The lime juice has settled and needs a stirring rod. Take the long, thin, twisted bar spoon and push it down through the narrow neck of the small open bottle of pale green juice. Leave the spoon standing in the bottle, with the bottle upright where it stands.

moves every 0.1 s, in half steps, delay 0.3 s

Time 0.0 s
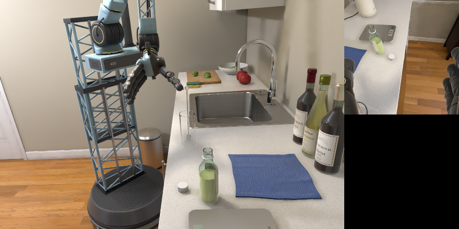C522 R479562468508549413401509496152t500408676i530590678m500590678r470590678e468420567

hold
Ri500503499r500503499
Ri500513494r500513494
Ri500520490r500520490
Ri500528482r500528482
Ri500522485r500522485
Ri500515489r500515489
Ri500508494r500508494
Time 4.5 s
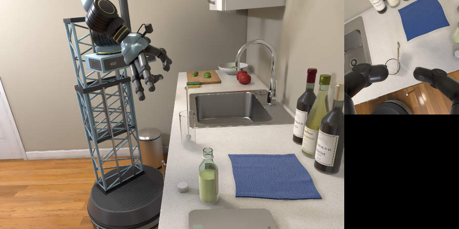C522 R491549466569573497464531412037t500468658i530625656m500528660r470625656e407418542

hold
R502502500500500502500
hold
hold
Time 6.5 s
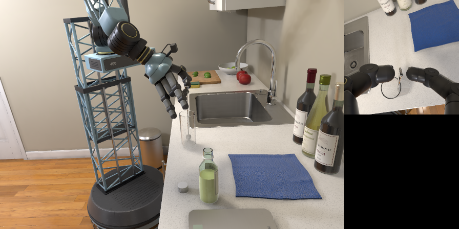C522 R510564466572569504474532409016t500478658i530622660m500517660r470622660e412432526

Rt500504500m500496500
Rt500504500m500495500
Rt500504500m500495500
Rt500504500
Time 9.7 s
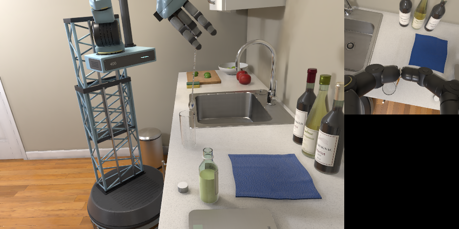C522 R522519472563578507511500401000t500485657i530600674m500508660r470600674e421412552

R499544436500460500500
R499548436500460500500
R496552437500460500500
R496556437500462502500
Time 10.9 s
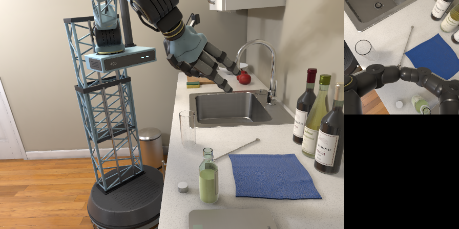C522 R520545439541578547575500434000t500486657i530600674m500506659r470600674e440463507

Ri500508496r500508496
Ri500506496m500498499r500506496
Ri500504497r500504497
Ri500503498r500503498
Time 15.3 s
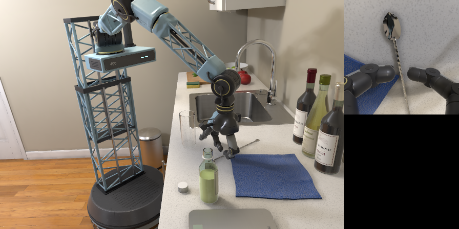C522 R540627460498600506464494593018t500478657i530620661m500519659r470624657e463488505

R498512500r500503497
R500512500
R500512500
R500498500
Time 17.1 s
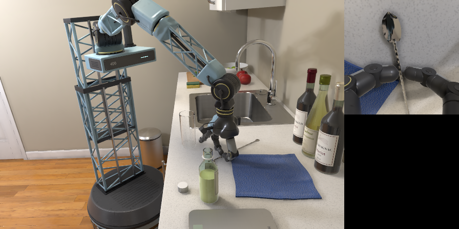C522 R540630460498600506464494593006t500483658i530622659m500513660r470625657e464490505

Rt500504500m500494500
Rt500500499m500498498
Rt500502498i500500499m500495496r500496504
Ri500496503m500495496r500493506
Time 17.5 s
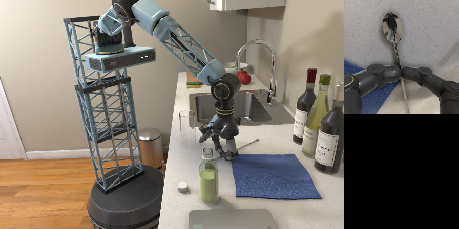C522 R540630460498600506464494593000t500487658i530622659m500508661r470625657e464490505

Rt500503498i500494505m500495497r500493506
Ri500495504r500492506
Ri500497502r500492506
Rr500492506
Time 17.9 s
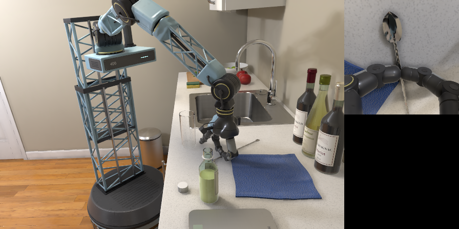C522 R540630460498600506464494593000t500487657i530616664m500507660r470620661e464490505

Ri500499500r500492505
R500496500i500501499r500493505
R500490500
R500482500r500494503
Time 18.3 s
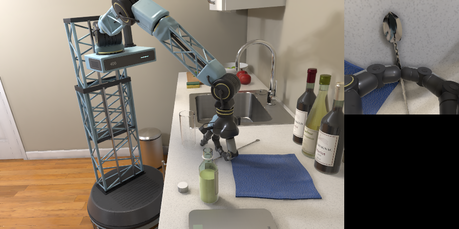C522 R540630460498600506464494593000t500487657i530610669m500507660r470611668e464490505

R500476500r500499501
R500470500
R500468500i500504497r500499500
R500470500r500503498
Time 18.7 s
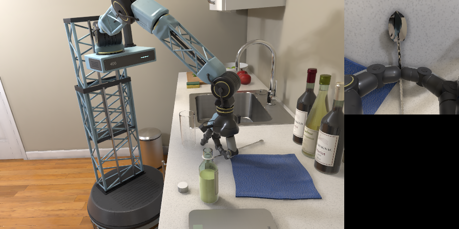C522 R540627460498600506464494593000t500487657i530607671m500507660r470604672e464489505

R500474502
R500482502r500499500
Rr500499500
hold
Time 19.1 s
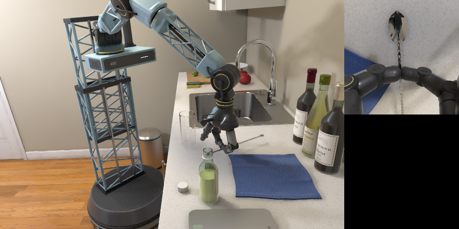C522 R540622460498600505464494593000t500487657i530606671m500507660r470604672e462485506

Rr500497501
hold
R500494500r500495503
R500476498500506500500
R499452496500516500500
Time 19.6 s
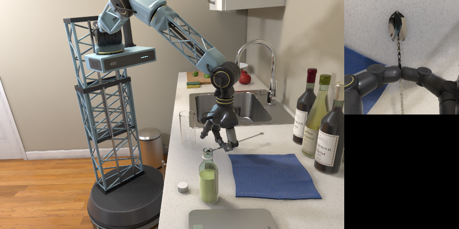C522 R540620460498600506464494593000t500487657i530606672m500507660r470604672e462483506

R496428491498534500500
R493418488498552500500
R491418486500564500500
R489426485500568500500
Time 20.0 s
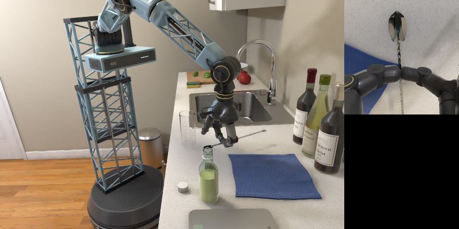C522 R540615460499600506469494595000t500487657i530606672m500507660r470601674e461480507

R492432484500570502500
R492434484500570502500
R492438484500568500500
R490442481500568500500
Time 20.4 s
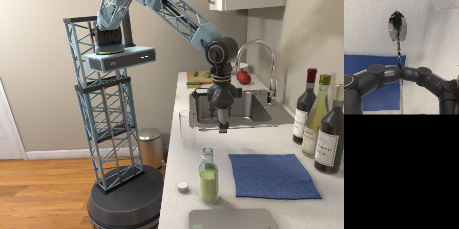C522 R538598456502600505516495599000t500487657i530606672m500507660r470601674e459468511

R490446481500568502500
R492448484500570502500
R494448484500570502500
R490448483500568502500
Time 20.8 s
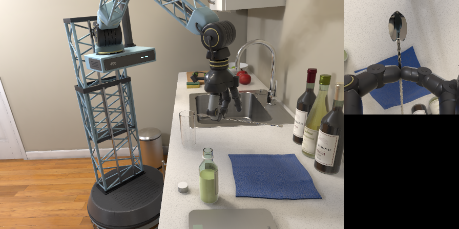C522 R537587453503600504555495583000t500487657i530606672m500507660r470601674e459459516

R490450481500568502500
R490454481501568502500
R490454481506568501500
R491454479508568502500
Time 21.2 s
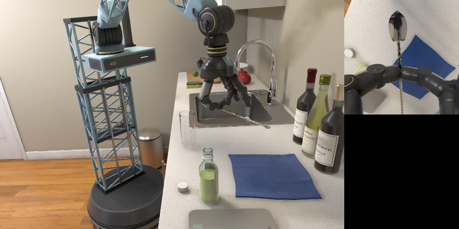C522 R535575449504600502591496542000t500487657i530606672m500507660r470601674e461453521

R491456479510568500500
R491456479511568498500
R489456479513568497500
R487458478515568495500
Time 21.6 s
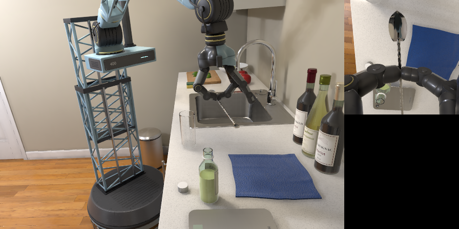C522 R533566445504600504600496494000t500487657i530606672m500507660r470601674e463451524

R487460478516568492500
R487462478515566489500
R484460480516566485500
R485460478517564481500
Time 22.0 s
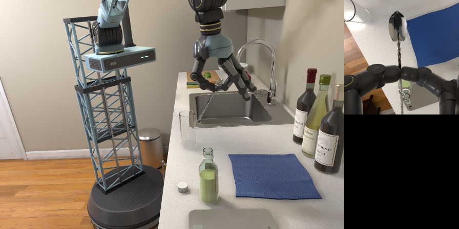C522 R531557441510599510585497447000t500487657i530606672m500507660r470601674e462451524

R483460477516564477500
R483462477513564472500
R483462477509562469500
R481462477508560465500
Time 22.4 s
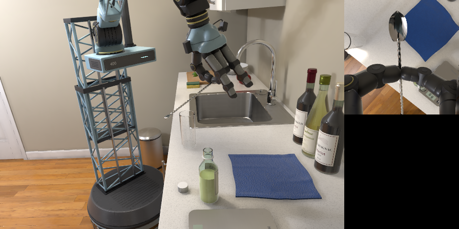C522 R529549437526596513552497415000t500487657i530606672m500507660r470601674e456448522

R481462475505558460500
R479464475502554457500
R479466475498544456500
R481472475494536455500
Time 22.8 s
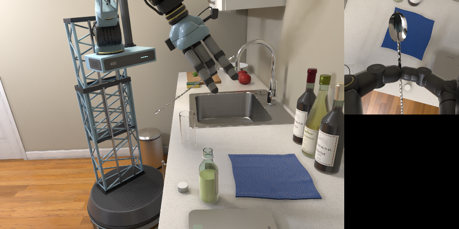C522 R526541432550587503510498401000t500487657i530606672m500507660r470600674e445440525

R484476474492526455500e408492490
R481480475490516455500e417508478
R482482473489508452500e423524467
R481488469487504450500e413546452
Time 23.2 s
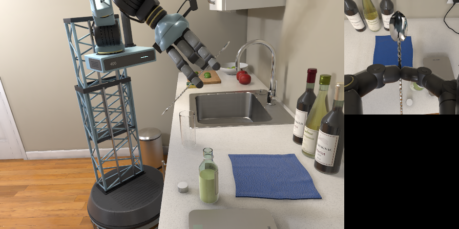C522 R523535426571568484479498402000t500487657i530606672m500507660r470600674e428432527

R478492464486500445500e410570439
R474496461485498443500e426584433
R474506455485498443500e441600428
R478516456486498447500e457606430
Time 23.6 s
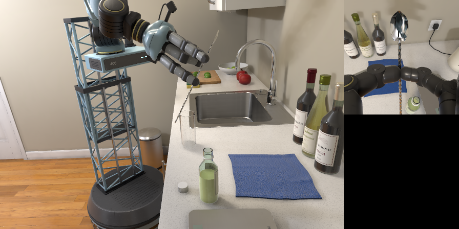C522 R520531420588541476473499404000t500487657i530606672m500507660r470600674e413436521

R479524460490500463500e464596442
R484522472492500480500e474568463
R491514487
R499506498
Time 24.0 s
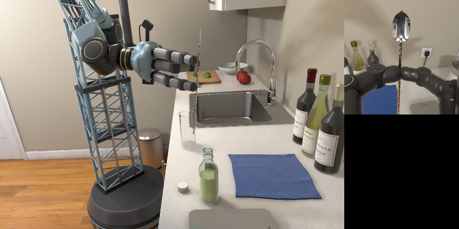C522 R515531412596510475474500403000t500487657i530606672m500506660r470600674e401454508

R502500500
hold
hold
R510502494
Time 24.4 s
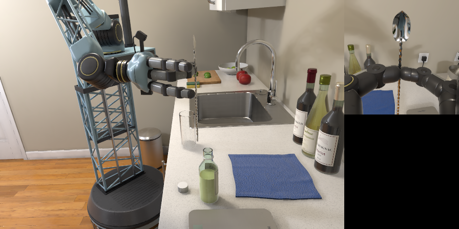C522 R513534408597501474474500403000t500487657i530606672m500506660r470600674e398462504

R520504486500500498500
R527508482
R523510481
R516512485
R509518490500502498500
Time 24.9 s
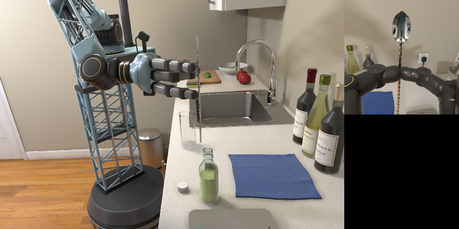C522 R515534407597500474474500403000t500487657i530606672m500506660r470600674e399464503

R505522495
R500524498
R498524501
R498530501
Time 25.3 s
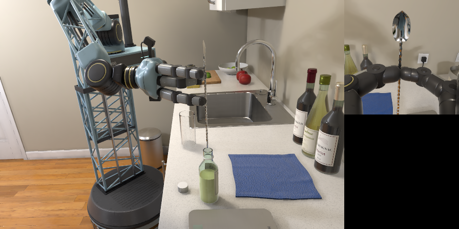C522 R518537404597499474474500403000t500487657i530606672m500506660r470600674e401469500

R500538500
R502548500
R502562500
R504574499500500502500
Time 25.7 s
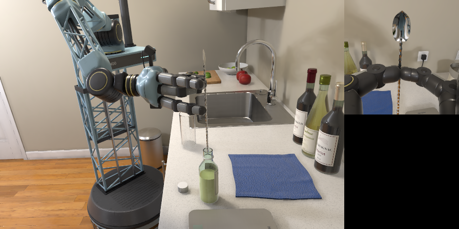C522 R518543404597499474474500403000t500487657i530606672m500506660r470600674e401472499

R506582499501500504500
R509580498503500507500
R506578499503500507500
R506574499503500507500e521540489
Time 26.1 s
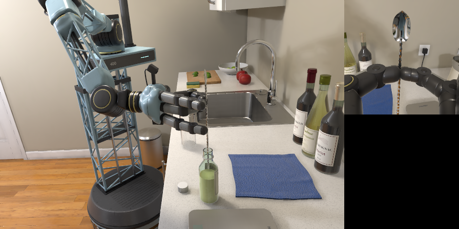C522 R519556403597500474474500403000t500487657i530606672m500506660r470600674e402481495

R504564499501500506500
R504548499501500504500
R500532500
R498524501
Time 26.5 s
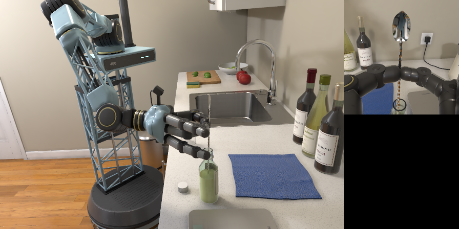C522 R520572403597504475475501403000t500487657i530606672m500506660r470600674e405490492

R500516502500502502500
R500514502
hold
hold
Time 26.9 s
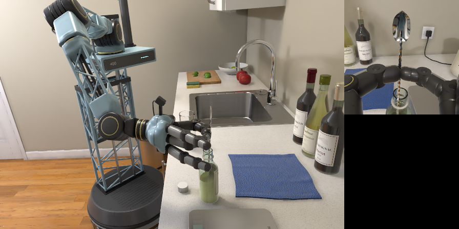C522 R520578403597506475475501403000t500487657i530606672m500506660r470600674e407496491

hold
hold
Rt500501499i500503498m500498499
Rt500501500i500501500m500499500
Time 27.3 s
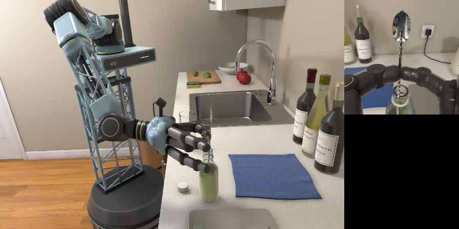C522 R520580403596506474474500403000t500487657i530606672m500506660r470600674e407496491

Rt500499500m500501500
hold
R500502500t500498500i500500501m500502500
Rt500498500i500501499m500503500r500502499
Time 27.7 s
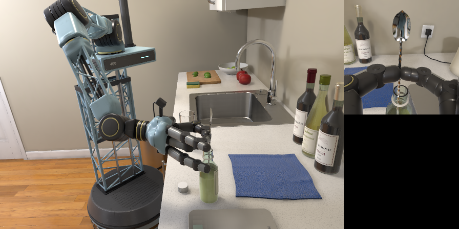C522 R520580403596506474474500403000t500487658i530606672m500506660r470600674e407496491

Rt500495500i500507496m500508500r500509495
Rt500492500i500513491m500510500r500515490
Rt500489501i500515489m500512500r500515490
Rt500487500i500512491m500512500r500513490
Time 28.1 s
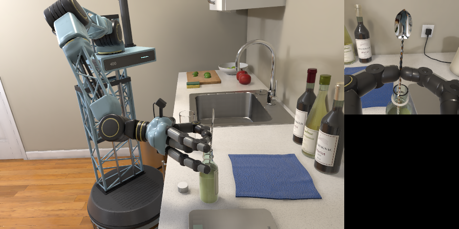C522 R520580403596506474474500403000t500485658i530606671m500509660r470601674e407496491

Rt500487501i500508493m500512500r500511492
Rt500487500m500512500
Rt500488504i500503497m500512502r500505496
Rt500493503i500505496m500508502
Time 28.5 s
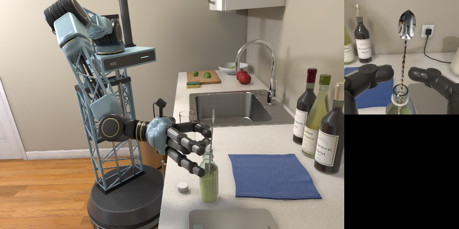C522 R520580403596506474474500403025t500474658i530622660m500522660r470618662e407496491

Rt500497501
Ri500504497
Ri500501499
hold
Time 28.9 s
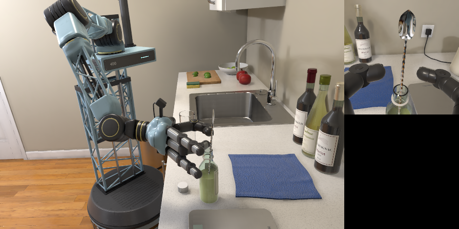C522 R520580403596506474474500403048t500463660i530622660m500534661r470625657e407496491

hold
hold
R494498501i500502498
R485498505
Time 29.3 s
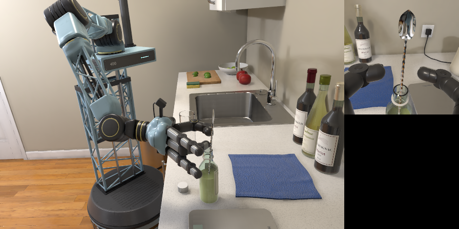C522 R520580403596506474474500403049t500462660i530623658m500535661r470625657e407496491

R469496509
R456494512
R443484515
R434472519
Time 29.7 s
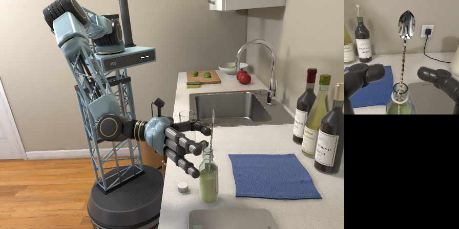C522 R519580403596506474474500403049t500462660i530623659m500535661r470625657e406496491

R430460518
R434450517
R445446516
R456448512
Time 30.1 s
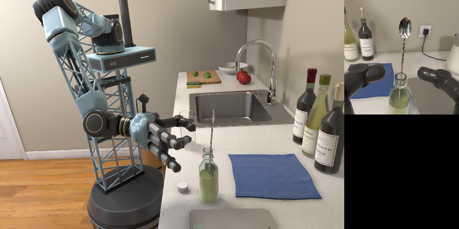C522 R507576407596506473473500404049t500462660i530623659m500535662r470625657e398490493

R469456509
R480468506
R491482504
R496490501
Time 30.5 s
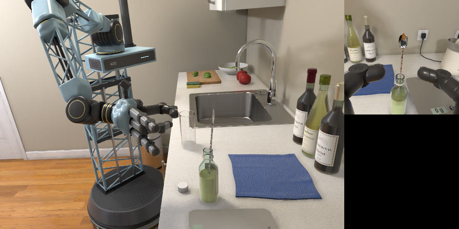C522 R496566410596506473473500404049t500462660i530623659m500535662r470625657e390479497

hold
hold
hold
hold
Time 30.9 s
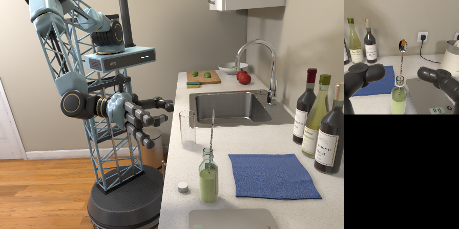C522 R494562410596506474474500404049t500462660i530623659m500535662r470625657e388475499

hold
hold
hold
hold
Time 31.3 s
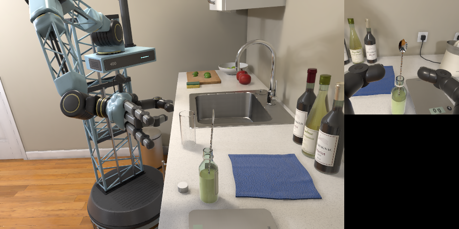C522 R494562410596506474474500403049t500462660i530623659m500535662r470625657e388475499

hold
hold
hold
hold
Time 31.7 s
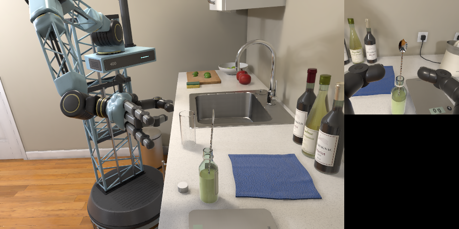C522 R494562410596506474474500403049t500462660i530623659m500535662r470625657e388475499

hold
hold
hold
hold
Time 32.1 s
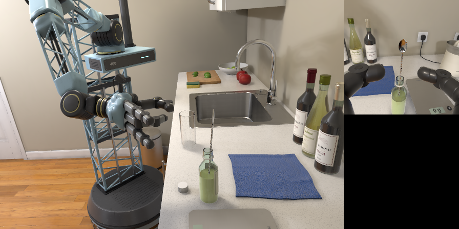C522 R494562410596506474474500403049t500462660i530623659m500535662r470625657e388475499

hold
hold
hold
hold
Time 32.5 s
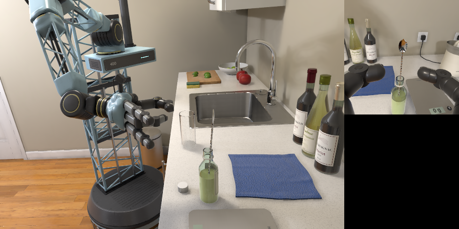C522 R494562410596506474474500403049t500462660i530623659m500535662r470625657e388475499

done
